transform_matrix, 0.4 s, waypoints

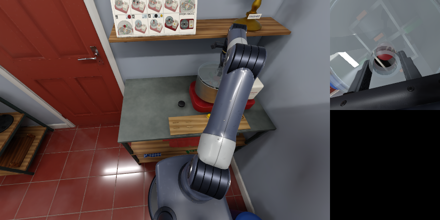R 621 -261 264, 0 1 -100, 93 -36 -1, 51. Base. Camera 13 145 773, 57 -6 -82, -11 -99 0
matrix: 0.360 0.933 -0.005 0.621 0.933 -0.360 0.012 -0.261 0.009 -0.009 -1.000 0.264; gripper: 0.051
base: 0.000 0.000 0.000

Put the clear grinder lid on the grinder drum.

matrix: 0.361 0.933 -0.005 0.620 0.933 -0.361 0.007 -0.263 0.005 -0.007 -1.000 0.257; gripper: 0.040
